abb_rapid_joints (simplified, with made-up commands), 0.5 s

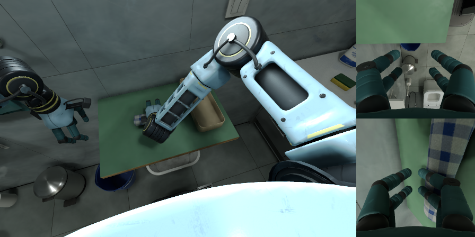R joints 96 0 -138 101 -149 71 136, 514 -20 909, 80 -4 -60, -60 3 -80, 10, tips 18 -14 131, 19 12 131, -19 12 130, -19 -14 131. L joints 98 62 -102 119 -89 84 -124, 417 230 1022, 1 0 -100, -100 0 -1, 52, tips 19 34 131, 19 -34 131, -19 -34 131, -19 34 131. Torso joints 773. Base. Camera 119 -17 1457, 50 -14 -86, -27 -96 0
T_ROB_R: MoveAbsJ [96.0,-0.2,-137.6,101.3,-148.7,71.4,136.2], v10, fine, tool0;
T_ROB_R: g_MoveTo 10.2;
T_ROB_R: Set_thumb [18.4,-14.3,131.3];
T_ROB_R: Set_index [18.6,12.1,130.7];
T_ROB_R: Set_middle [-18.6,12.1,130.1];
T_ROB_R: Set_ring [-18.6,-14.4,131.1];
T_ROB_L: MoveAbsJ [98.2,62.0,-102.4,118.9,-89.5,83.5,-123.6], v10, fine, tool0;
T_ROB_L: g_MoveTo 51.9;
T_ROB_L: Set_thumb [18.7,34.1,131.2];
T_ROB_L: Set_index [18.6,-34.1,130.8];
T_ROB_L: Set_middle [-18.6,-33.6,130.7];
T_ROB_L: Set_ring [-18.6,34.1,131.3];
Set_torso [772.6];
Set_base [0.0,0.0,0.0];

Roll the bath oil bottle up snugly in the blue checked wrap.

T_ROB_R: MoveAbsJ [96.2,2.5,-135.3,88.5,-143.8,58.8,124.4], v150, fine, tool0;
T_ROB_R: g_MoveTo 15.3;
T_ROB_R: Set_thumb [18.4,-14.5,131.4];
T_ROB_R: Set_index [18.6,17.5,131.8];
T_ROB_R: Set_middle [-18.6,16.9,132.1];
T_ROB_R: Set_ring [-18.6,-14.6,131.2];
T_ROB_L: MoveAbsJ [98.3,62.0,-102.3,119.0,-89.4,83.6,-123.6], v10, fine, tool0;
T_ROB_L: Set_thumb [18.7,33.6,131.2];
T_ROB_L: Set_index [18.6,-34.2,130.8];
T_ROB_L: Set_middle [-18.6,-34.4,130.8];
T_ROB_L: Set_ring [-18.6,34.0,131.4];
Set_torso [771.7];
